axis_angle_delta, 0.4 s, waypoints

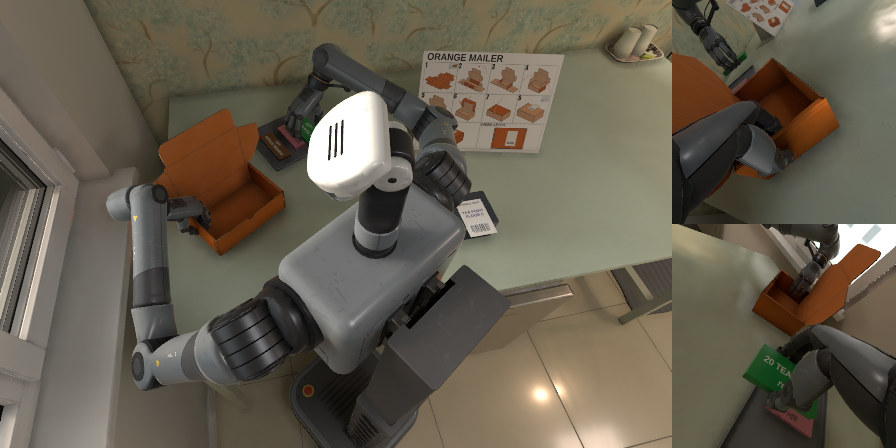R 576 -295 1104, 0 -1 -100, 5 100 -1, 54, tips 17 11 124, 27 81 125, 6 81 124, -16 81 120. L 534 135 1041, 0 0 -100, 1 100 0, 3, tips 17 -38 122, 24 -58 124, 6 -58 124, -14 -57 120. Base. Camera -128 257 1938, 39 -38 -84, -68 -73 2

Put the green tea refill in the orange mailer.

right position: -5.6 15.4 0.9; rotation: 0.07 0.03 1.00 5.1; gripper: 3.9; thumb: 0.0 0.8 0.0; index: 0.0 -0.5 0.0; middle: 0.0 -0.2 0.0; ring: 0.0 0.0 0.0
left position: 0.0 0.0 0.0; rotation: 0.77 -0.55 -0.32 0.1; gripper: 0.0; thumb: 0.5 -2.6 -1.2; index: -0.2 2.0 -1.0; middle: 0.0 0.8 -0.3; ring: 0.0 0.2 -0.1
base: 0.0 0.0 0.0
